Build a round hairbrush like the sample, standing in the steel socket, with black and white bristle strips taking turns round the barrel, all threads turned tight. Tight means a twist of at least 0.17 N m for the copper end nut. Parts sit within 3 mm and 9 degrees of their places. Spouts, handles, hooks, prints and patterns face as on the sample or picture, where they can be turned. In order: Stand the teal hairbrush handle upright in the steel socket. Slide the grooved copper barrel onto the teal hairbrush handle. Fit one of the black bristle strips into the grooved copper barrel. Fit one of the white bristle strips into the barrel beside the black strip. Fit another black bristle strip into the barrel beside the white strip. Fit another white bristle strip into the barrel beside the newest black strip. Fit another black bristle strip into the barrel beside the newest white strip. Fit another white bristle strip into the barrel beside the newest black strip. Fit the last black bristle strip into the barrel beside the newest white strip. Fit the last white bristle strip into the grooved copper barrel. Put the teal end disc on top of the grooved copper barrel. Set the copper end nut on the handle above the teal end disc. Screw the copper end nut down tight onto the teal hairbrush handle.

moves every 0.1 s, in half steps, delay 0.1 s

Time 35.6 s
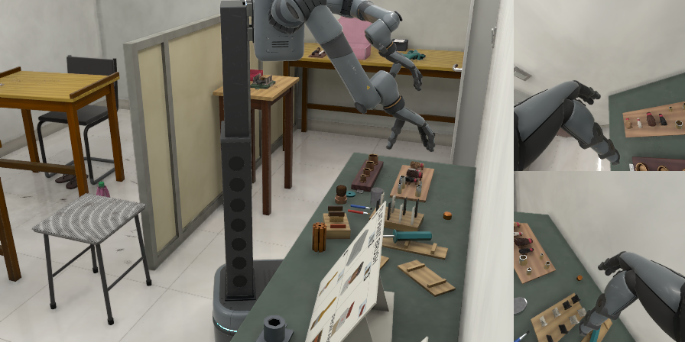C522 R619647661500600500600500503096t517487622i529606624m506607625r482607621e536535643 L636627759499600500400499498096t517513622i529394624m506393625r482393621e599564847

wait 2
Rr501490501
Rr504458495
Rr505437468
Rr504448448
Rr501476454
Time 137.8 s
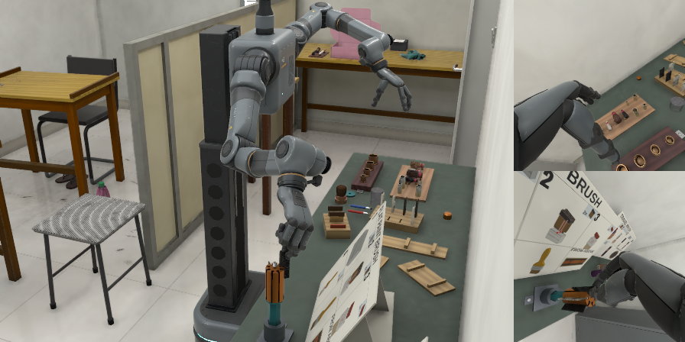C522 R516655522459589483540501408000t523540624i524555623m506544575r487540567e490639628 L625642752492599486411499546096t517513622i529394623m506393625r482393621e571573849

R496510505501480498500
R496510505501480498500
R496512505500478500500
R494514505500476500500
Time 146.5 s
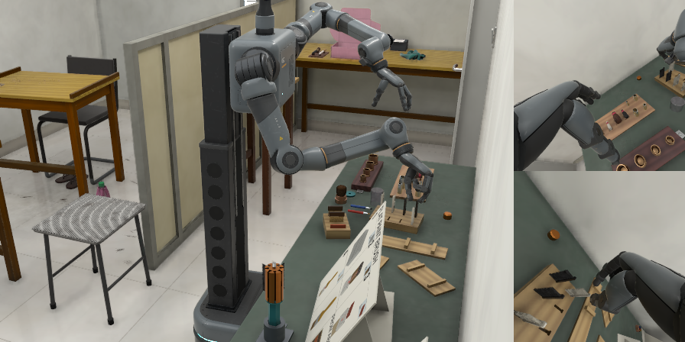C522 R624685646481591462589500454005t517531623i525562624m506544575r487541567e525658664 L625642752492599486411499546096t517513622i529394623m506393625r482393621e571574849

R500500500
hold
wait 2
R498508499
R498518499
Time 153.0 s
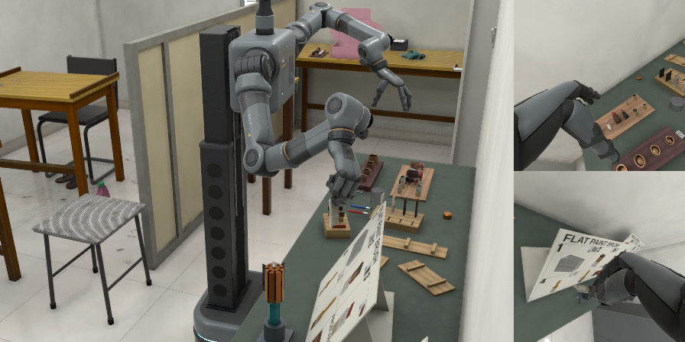C522 R546641558459591496533511406000t524539624i524554621m506544575r487541567e506645633 L625642752492599486411499546096t517513622i529394623m506393625r482393621e571574849

R439470419499516502500e489454459
R442472417499516502500
R440476415499516502500
R442484417499516502500
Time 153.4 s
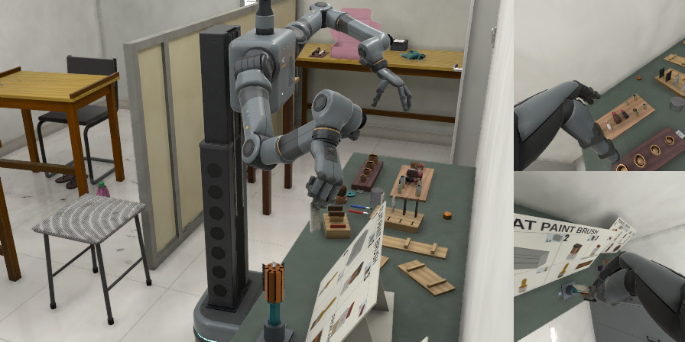C522 R531634538459591503519512403000t524539624i524554621m506544575r487541567e505631622 L625642752492599486411499546096t517513622i529394623m506393625r482393621e571573849

R444494422501516504500
R449508434500516506500
R462524453500512506500
R477536472499506504500
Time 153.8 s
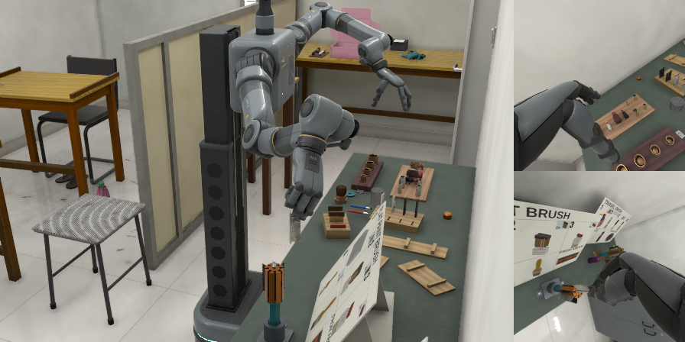C522 R518634522457590510506514401000t524539624i524554621m506544575r487541567e506621616 L625642752492599486411499546096t517513622i529394623m506393625r482393621e571573849

R491538489
R497532497
R500516500499500502500
hold
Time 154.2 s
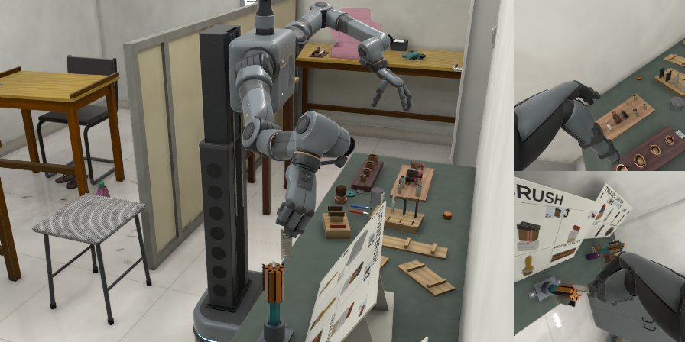C522 R516641519456589510505514401000t524539624i524554621m506544575r487541567e506622617 L625642752492599486411499546096t517513622i529394623m506393625r482393621e571573849

hold
hold
hold
R500504500499504502500
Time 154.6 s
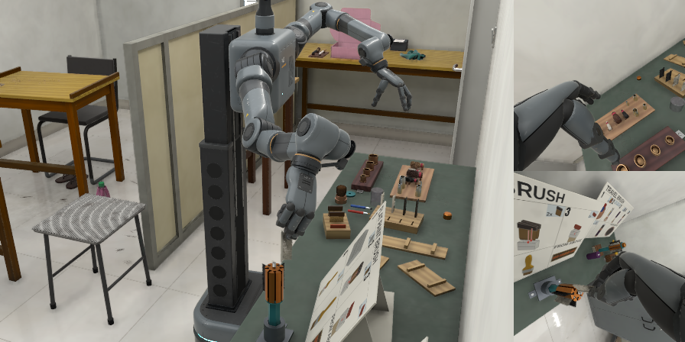C522 R516641519455589510505514401000t524539624i524554621m506544575r487541567e506622617 L625642752492599486411499546096t517513622i529394623m506393625r482393621e571574849

R501510498499508504500
R503512497499510504500
R503512497499510504500
R501514498499508502500
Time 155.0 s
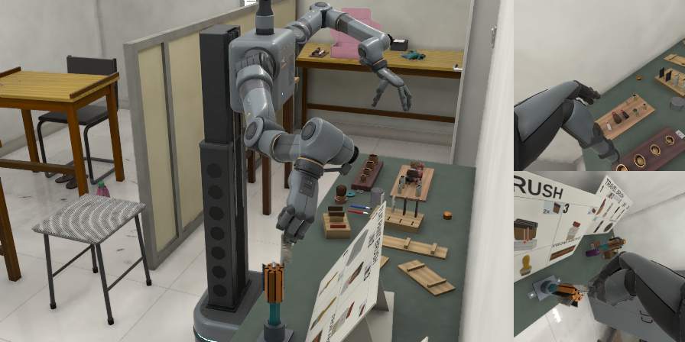C522 R517643519453587513497513401000t524539624i524554621m506544575r487541567e508621616 L625642752492599486411499546096t517513622i529394623m506393625r482393621e571574849

R500512500
R500512500500500500500
R500510500
hold
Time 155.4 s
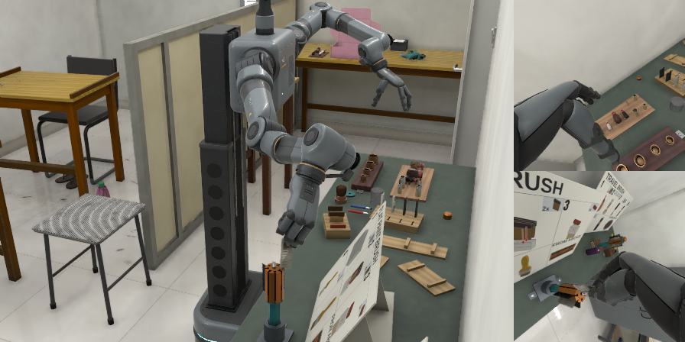C522 R517646519453587514496513401000t524539624i524554621m506544575r487541567e508622617 L625642752492599486411499546096t517513622i529394623m506393625r482393621e571574849

hold
hold
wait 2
R498506501501498498500
R498514501502494494500
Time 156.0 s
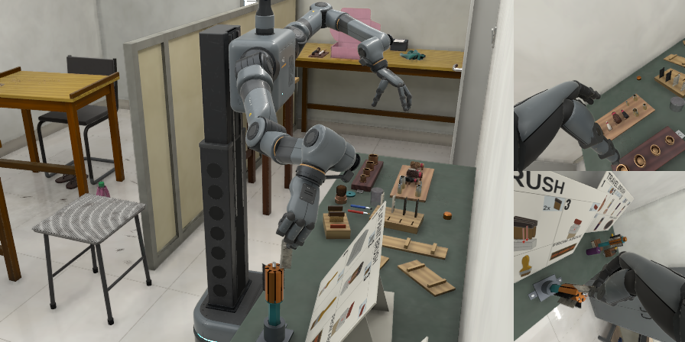C522 R517646519453587514496513401000t524539624i524554621m506544575r487541567e508622617 L625642752492599486411499546096t517513622i529394623m506393625r482393621e571574849

R499518504502484494500
R498516506501476498500
R498514508500474500500
R498512508498476499500
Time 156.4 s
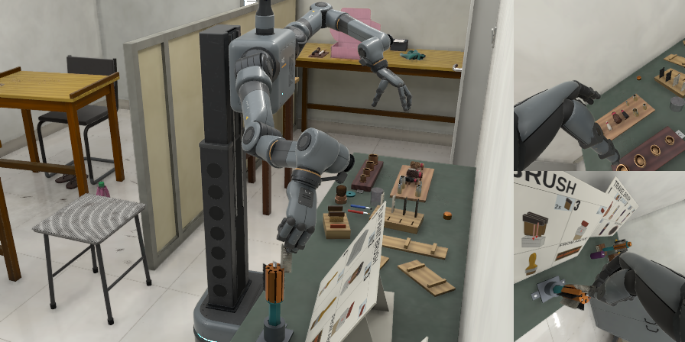C522 R516650520454589508510514402000t524539624i524554621m506544575r487541567e503628619 L625642752492599486411499546096t517513622i529394623m506393625r482393621e571574849

R498514508500476500500
R498514506500476500500
R499512504501478498500
R498510506500480500500
